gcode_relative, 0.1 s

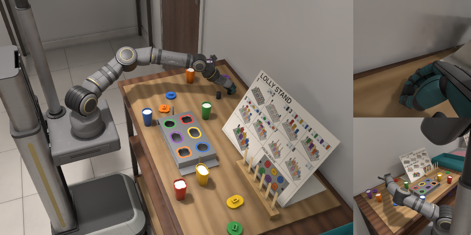R 726 -21 39, 43 25 -86, 50 -87 -1, 16, tips 13 25 105, 20 53 105, 5 54 105. Base. Camera 49 -1163 1046, 25 70 -67, 94 -34 0

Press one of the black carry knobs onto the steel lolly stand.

G91 G1 X-9.4 Y-2.6 Z13.4 A-0.1 B-0.2 C2.1 S0.7
M100 (index) -0.2 -1.9 -0.4
M100 (middle) 0.1 -1.6 -0.5
